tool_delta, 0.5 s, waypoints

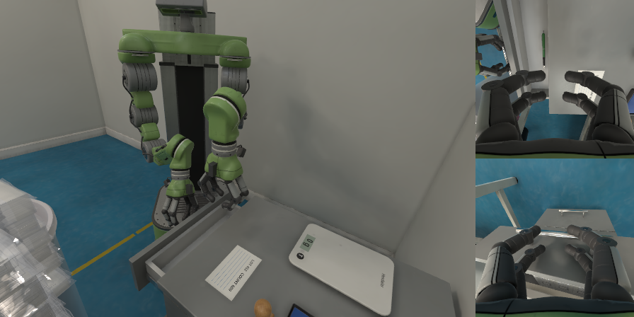R -167 536 579, 4 93 -35, 61 26 75, 40, tips 19 -29 147, 18 27 146, -18 25 147, -18 -25 147. L -21 369 477, 0 100 0, 81 0 -58, 26, tips 18 21 131, 18 -21 131, -18 -21 131, -18 21 130. Camera 581, 2 44 90, 100 -5 0

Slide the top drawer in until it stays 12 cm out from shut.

R551485422500501500506t500498500i500504501m500505500r500495500 L500500500500500500500t500500500i500500500m500500500r500500500
